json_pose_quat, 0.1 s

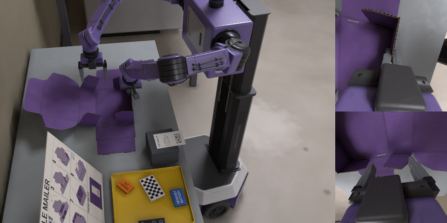R 563 -126 82, 1 0 -100, 99 -14 1, 94. L 416 -23 46, -6 -42 -91, -99 15 0, 7. Base. Camera 665 1267 1147, -23 -69 -68, -95 30 2
{"right": {"position": [0.563, -0.126, 0.082], "rotation": [0.005, 0.755, 0.656, 0.004], "gripper": 0.094}, "left": {"position": [0.416, -0.023, 0.046], "rotation": [0.164, 0.638, -0.739, 0.143], "gripper": 0.007}, "base": [0.000, 0.000, 0.000]}

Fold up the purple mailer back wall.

{"right": {"position": [0.538, -0.122, 0.087], "rotation": [-0.014, 0.753, 0.657, -0.012]}, "left": {"position": [0.417, -0.024, 0.041], "rotation": [0.162, 0.644, -0.734, 0.143], "gripper": 0.000}}
